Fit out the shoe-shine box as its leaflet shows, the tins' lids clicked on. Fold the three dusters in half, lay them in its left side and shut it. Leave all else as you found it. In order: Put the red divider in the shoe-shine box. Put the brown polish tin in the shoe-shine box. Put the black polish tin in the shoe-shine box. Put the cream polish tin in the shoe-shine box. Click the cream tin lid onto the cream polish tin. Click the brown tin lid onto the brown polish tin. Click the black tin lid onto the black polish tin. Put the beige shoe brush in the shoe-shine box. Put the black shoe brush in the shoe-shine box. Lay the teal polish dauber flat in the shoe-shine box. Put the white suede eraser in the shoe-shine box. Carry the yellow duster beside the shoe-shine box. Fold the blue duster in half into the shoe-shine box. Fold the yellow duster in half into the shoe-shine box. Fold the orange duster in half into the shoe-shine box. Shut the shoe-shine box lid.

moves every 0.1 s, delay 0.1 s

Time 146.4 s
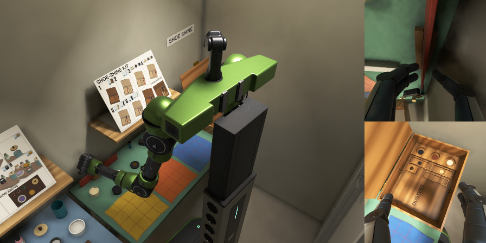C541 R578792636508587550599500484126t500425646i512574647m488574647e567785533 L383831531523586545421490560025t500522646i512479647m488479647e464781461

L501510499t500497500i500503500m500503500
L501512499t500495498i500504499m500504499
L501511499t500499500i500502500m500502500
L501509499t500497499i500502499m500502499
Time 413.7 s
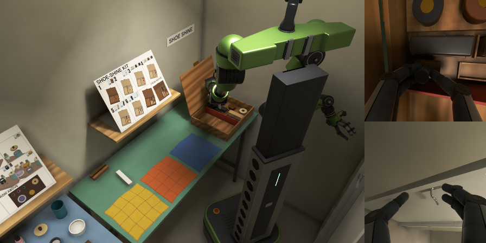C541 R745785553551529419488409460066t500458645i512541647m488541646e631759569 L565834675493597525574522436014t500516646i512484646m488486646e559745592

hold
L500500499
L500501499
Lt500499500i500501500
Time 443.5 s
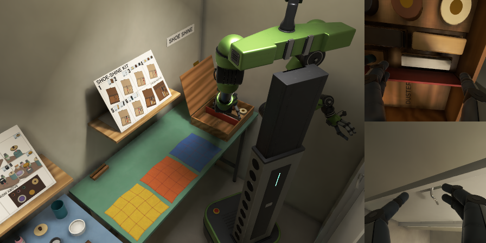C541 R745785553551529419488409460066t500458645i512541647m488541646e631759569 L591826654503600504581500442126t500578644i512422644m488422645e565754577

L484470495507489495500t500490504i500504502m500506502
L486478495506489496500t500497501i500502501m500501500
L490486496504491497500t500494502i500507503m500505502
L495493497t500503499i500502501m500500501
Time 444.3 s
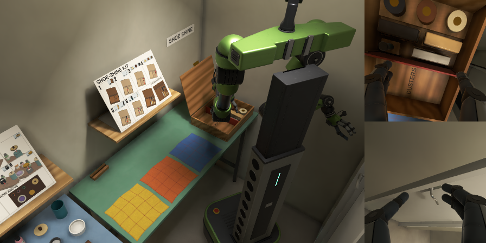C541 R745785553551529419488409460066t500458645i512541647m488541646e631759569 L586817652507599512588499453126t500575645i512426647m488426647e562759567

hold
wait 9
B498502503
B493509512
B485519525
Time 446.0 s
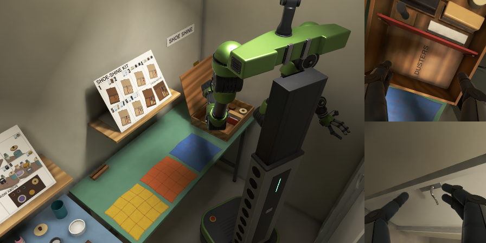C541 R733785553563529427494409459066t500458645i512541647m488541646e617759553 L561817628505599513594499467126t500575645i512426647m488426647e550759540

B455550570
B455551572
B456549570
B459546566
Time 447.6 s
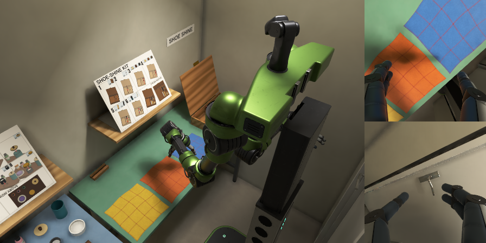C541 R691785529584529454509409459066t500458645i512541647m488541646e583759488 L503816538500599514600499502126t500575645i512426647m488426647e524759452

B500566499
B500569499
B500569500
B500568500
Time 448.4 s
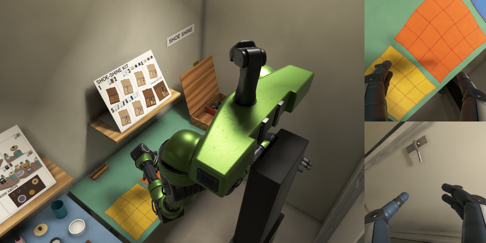C541 R659785487584529454509409459066t500458645i512541647m488541646e552759447 L471816497501599514600499502126t500575645i512426647m488426647e492759412

B500534500
B500523500
B500512500
hold
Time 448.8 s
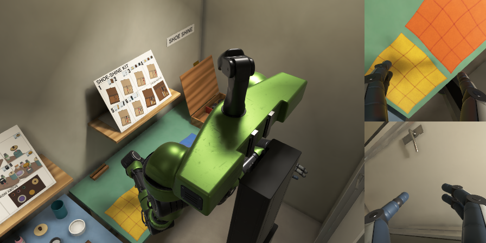C541 R652785479584529454509409459066t500458645i512541647m488541646e545759438 L465817488501599514600499502126t500575645i512426647m488426647e486759403

hold
hold
hold
hold
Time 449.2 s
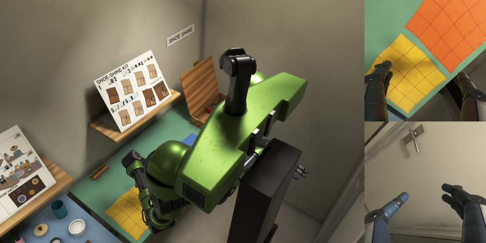C541 R653786480584529454509409459066t500458645i512541647m488541646e545759438 L466817489500599514600500502126t500575645i512426647m488426647e486759403

hold
hold
hold
hold
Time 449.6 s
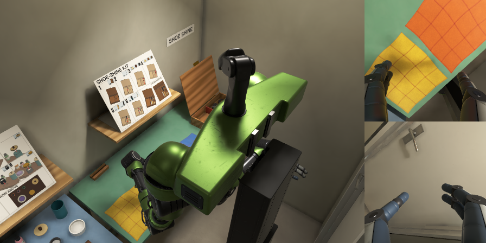C541 R653785479584529454509409459066t500458645i512541647m488541646e545759438 L465817489500599514600499502126t500575645i512426647m488426647e486759403

R498503511502497501500 L499500499500499500500t500499500i500501500m500501500
R495505524504494502500i500499500m500499501 L496500498500498500500t500497500i500503500m500503500
R488509541506489504500 L493500497499496500500t500496502i500503501m500503501
R483511552507486505500t500501500m500499500 L491500497499495500500t500497500i500502500m500502500
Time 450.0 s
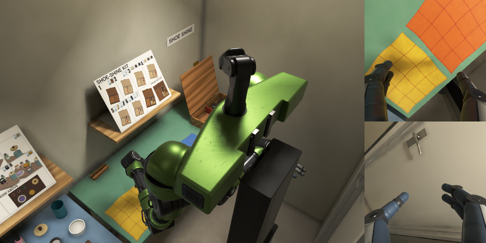C541 R651787486586532460513411457066t500458645i512541647m488541647e547760437 L464817489500599514600499504126t500572646i512429647m488429647e485759403

R477514558508485507500 L490501498499494500500t500497501
R474515559508484507500 L490501498499493500500t500494501i500504501m500504501
R470515558507484508500i500499500 L490501498499493500500t500497499i500504499m500503499
R466514556507484508500m500499500 L490501497499493500500t500499500i500501500m500501500
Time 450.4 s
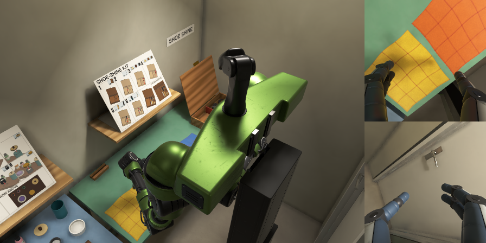C541 R643792507589541479527416453064t500459645i512540647m488540646e554761436 L460817488499599512599499512118t500567647i512432648m488432648e484759403

R462514553506484509500t500501500 L489501497499494500500t500495501i500504501m500504501
R458514551506484509500 L489501497499494500500t500497499i500504499m500504499
R455514548506484509500t500504500i500497500m500497500 L489501497499494500500t500498499i500503499m500503499
R452514545505484510500t500501500i500499500m500499500 L490502497499494499500t500499499i500502499m500502499
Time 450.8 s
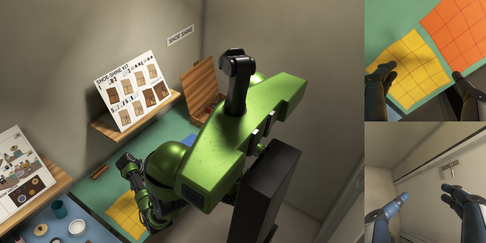C541 R629797525586550498544423454062t500460645i512539647m488539647e560761436 L457818487499599511598499519110t500564646i512437647m488436647e483758403

R449515542504484510500i500499500 L490502497499494499500
R446514539503484510500 L490502498499494500500t500496501i500503501m500503501
R444514535503485510500 L490502498499493500500t500498500i500503500m500503500
R442513531502485511500t500501500i500499500m500499500 L490502497499493500500t500497500i500504500m500504500
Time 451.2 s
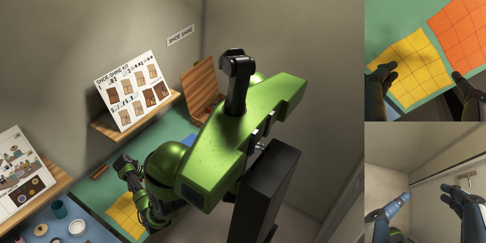C541 R610802539579559515559430461061t500461645i512538647m488538647e566762438 L453819487499600509597499526106t500562646i512439647m488438647e482758403

R440513527501485511500 L490502497499493500500t500497499i500504499m500504499
R438513524501485511500 L490502497499494500500i500504500m500504500
R436513520500485510500 L490502498499494500500t500496500i500505500m500504500
R435513516500485510500 L490502498499494500500t500495500i500505500m500505500
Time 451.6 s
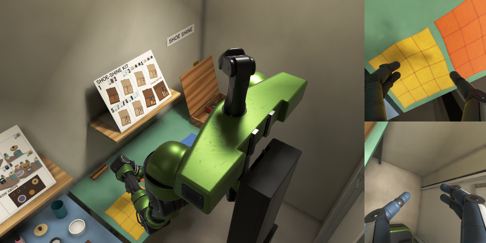C541 R589807548568568528573438472059t500461645i512538647m488537647e570763441 L450820486498600508594499533098t500558646i512444647m488443647e481758404

R434512511499485510500i500499500 L490502498499494500500t500495500i500505500m500505500
R433512507498485511500 L491503497499494500500t500496500i500505500m500505500
R433511503498486511500t500504500i500497500m500497500 L491503498499494500500t500495500i500505500m500505500
R432511499497486510500t500500501i500499500m500499500 L491503498499493500500t500498500i500501500m500501500
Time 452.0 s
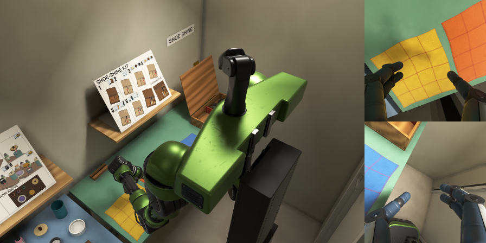C541 R563812552553576538584447488056t500463645i512536647m488536647e573764445 L446821486498600506591499541085t500552646i512450647m488450647e480757404

R433511495497486510500t500504500i500497500m500497500 L490502498499493500500t500493500i500505500m500505500
R436510492496486509500t500499500i500500499m500501500 L491502498499494500500t500499500i500501500m500501500
R455507493497490507500m500501500 L494501499500496500500t500495500i500505500m500505500
Rt500499500i500501500m500501500 L497501499t500498500i500502500m500503500
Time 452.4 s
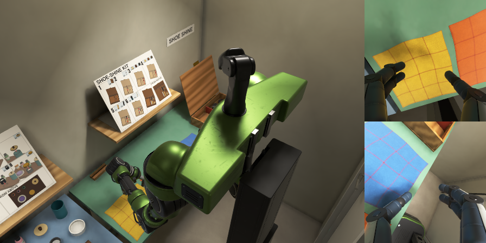C541 R545815550542581541589454501055t500463645i512535646m488536647e574764449 L443822486498600505588500547079t500548646i512453647m488452647e478757404

Lt500495500i500504500m500504500
Lt500500499i500501500m500501500
L501499498t500501500
R500499498 Li500499500
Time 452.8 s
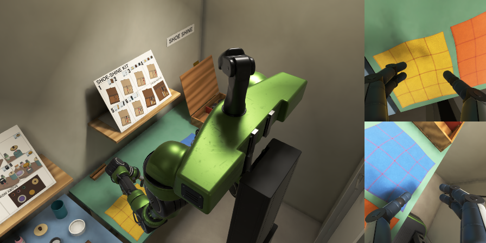C541 R543815550540582541589455503056t500463645i512536647m488536647e574764449 L443822486498600505588499547074t500546645i512455647m488455647e478757404

hold
R488501495499498501500 L498500499500499500500t500497500i500502500m500502500
R468505490498493504500 L496501499499497500500t500492500i500505500m500505500
R449508484496489506500i500499500m500499500 L493502499499495500500t500495500
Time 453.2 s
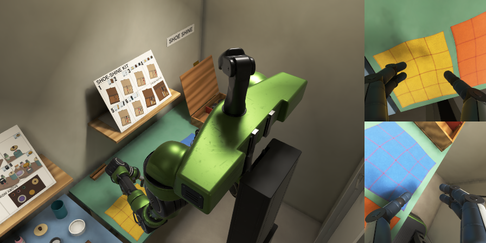C541 R539816548538583541590457505056t500463645i512536647m488536647e574764449 L442822485498600505588500548071t500544646i512456647m488456647e478757404

R440510478495487507500 L492503499499494500500t500496500
R438510474494487507500t500502500i500498500m500498500 L491504499499494500500t500498500i500503500m500503500
R439511469493487507500t500501500i500499500m500499500 L491504499499494499500t500496500
R441510466493487507500 L491503499499493499500t500492499i500506499m500506499
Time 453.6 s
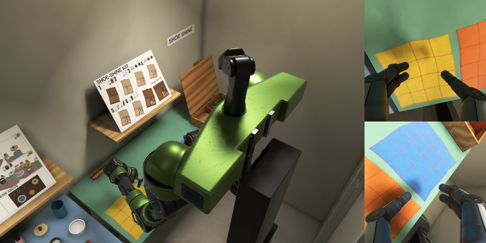C541 R518820540525588541591464521054t500464645i512535647m488535647e574764453 L439824485498600503584500554062t500540646i512460647m488460647e477756405

R443510462492487507500 L492503499499493500500t500498500i500502500m500502500
R446510458492487507500t500501500i500499500m500499500 L492504499500493500500t500495500i500505500m500505500
R448510455491487506500 L492504499500494500500t500502500i500500501m500500501
R451510452491487505500t500502500i500498500m500498500 L492505499500494500500i500501500
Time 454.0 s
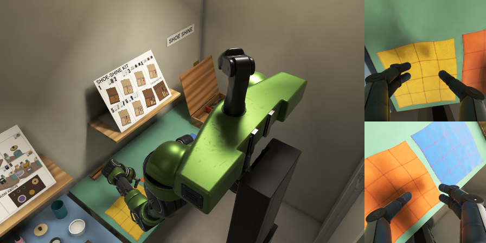C541 R499823527513593535589473538053t500464645i512535647m488534647e573765457 L436825485498600502579500561053t500535645i512465647m488465647e476756406

R453509450491488505500t500501500i500499500m500499500 L492505499500494500500m500499500
R456509447491488504500 L492506499499494500500t500500501m500501500
R459509445491488504500 L492506499499494499500t500499500
R462509442490488503500 L492506500500493500500t500498500i500502500m500502500
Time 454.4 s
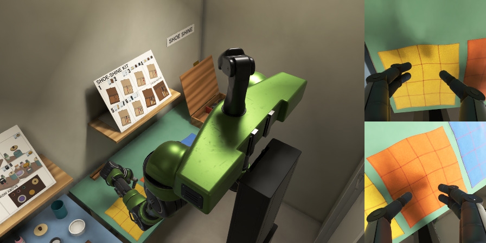C541 R484827509505596527583481552051t500465645i512534647m488534647e570765459 L433827485499600501575500566055t500537646i512465646m488464647e474755406

R466509440490488503500 L492505500500493500500t500494499i500505500m500505499
R469508438490488502500t500501500i500499500m500499500 L492506499500493500500t500498500i500501500m500502500
R473508436490488502500 L492506499499494500500t500500501
R476508435490488501500t500502500i500498500m500498500 L493507500500494499500t500501500i500499500
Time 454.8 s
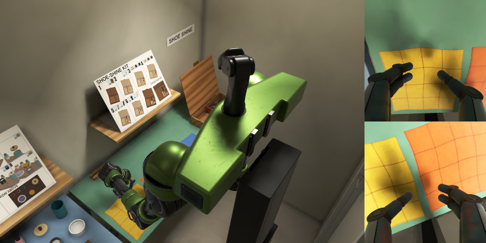C541 R473830489500598517575489565051t500466645i512533647m488533647e567765461 L430830485499600501569500572050t500534645i512467646m488467647e473754407

R480508434490489500500t500501500i500499500m500499500 L493507500500494500500
R484507435490489500500 L494508500500494500500t500499500i500501500m500501500
R488506438491490499500 L494507500499494500500
R492505446492492499500 L495506501500495500500t500498500i500502500m500502500
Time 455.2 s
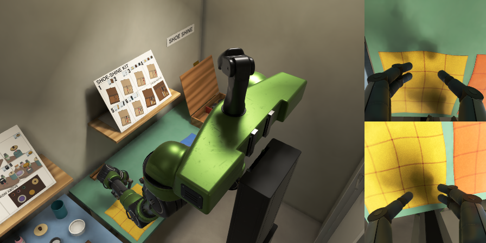C541 R467833467499600507566496575049t500467645i512533647m488532647e563765461 L428832485500600500564500577050t500534646i512467646m488467647e471753408

R495504457493493499500 L497505501500496500500t500499500i500501500m500501500
R498503471 L498504500500497500500
hold
R501500494
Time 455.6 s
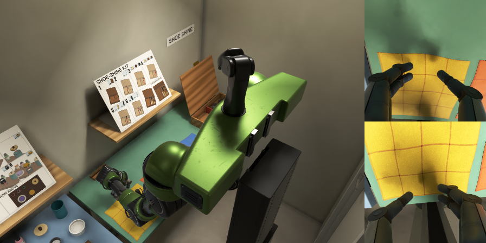C541 R465834455500600501561499579049t500467645i512533647m488532647e561765461 L427834486500600500561500579048t500533645i512468646m488468647e470752409

hold
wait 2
R502507499 L501506500
R502514499500499499500 L501512501499500501500
R502519499 L501518502
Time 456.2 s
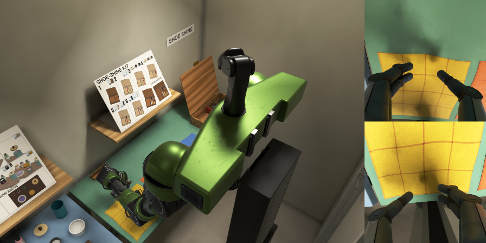C541 R465835454500600500561500579049t500467645i512533647m488532647e561765461 L427835486500600500561500579048t500533645i512468646m488468647e469752410

R501519499 L500518501
R501516499 L501517500
R501513499 L501512499
R501509499 L501508499
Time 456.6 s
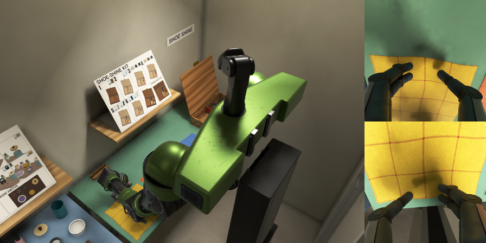C541 R466841454501600500561499580049t500467645i512533647m488532647e560764461 L426841486499600499561501579048t500533645i512468646m488468647e467749413

R501506499 L501505499
R501504499 L501503500
R501503500 L501503499
hold
